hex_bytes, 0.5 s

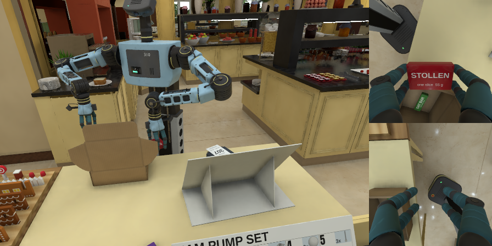R -514 515 1046, 0 100 0, -14 0 99, 47, tips 18 -32 131, 19 32 131, -19 31 131, -19 -31 131. L -148 558 938, 0 100 0, 49 0 -87, 79, tips 18 47 131, 19 -48 132, -19 -48 132, -19 48 132. Base. Camera 1491, -1 44 90, 100 3 0

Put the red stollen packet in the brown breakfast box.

80980580280080080093F8008008008008008008008008008008008003197F38468007FFBE36B5800800800800800800800800800800800800800800800
